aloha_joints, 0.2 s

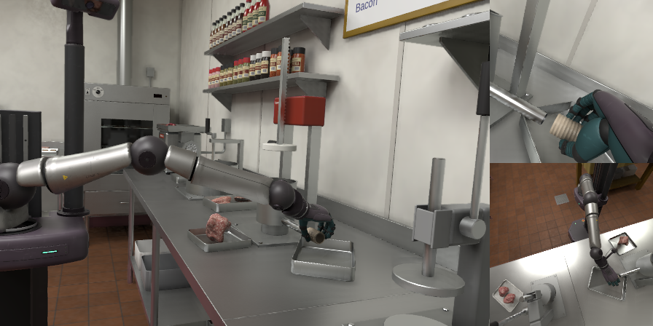R joints -67 75 7 30 -128 -35 126, 227 810 959, -29 34 -89, 0 94 35, 31, tips 14 22 124, 21 68 125, 4 68 125, -13 66 122, -28 65 109. Torso joints 687. Camera 1199 78 1293, -89 44 -11, 44 90 5
[-1.177, 1.309, 0.118, 0.530, -2.230, -0.608, 2.195, 0.33, 0.014, 0.022, 0.124, 0.021, 0.068, 0.125, 0.004, 0.068, 0.125, -0.013, 0.066, 0.122, -0.028, 0.065, 0.109, 0.687]

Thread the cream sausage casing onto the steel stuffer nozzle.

[-1.179, 1.300, 0.125, 0.551, -2.224, -0.592, 2.184, 0.17, 0.013, 0.033, 0.122, 0.021, 0.062, 0.124, 0.004, 0.066, 0.125, -0.012, 0.064, 0.122, -0.027, 0.066, 0.109, 0.687]
